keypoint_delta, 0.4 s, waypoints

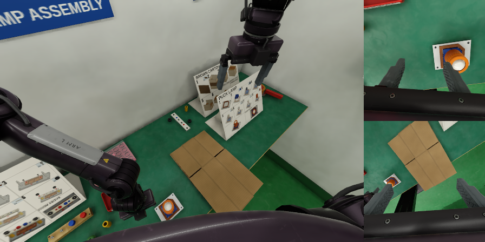R 169 251 346, 0 100 0, 99 0 16, 110. L -148 640 81, 0 100 0, 90 0 43, 66. Base. Camera 778, 0 78 63, 100 0 0

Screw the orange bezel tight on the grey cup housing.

done
